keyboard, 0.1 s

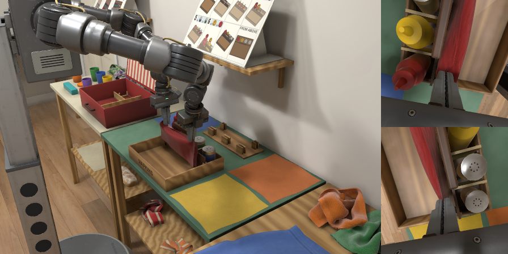R -19 693 1323, -10 98 17, 84 -1 54, 2. L -122 693 1481, 5 100 -8, -84 0 -54, 2. Base. Camera 842, -1 44 90, 100 3 0

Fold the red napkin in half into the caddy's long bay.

R> x1 L> x1
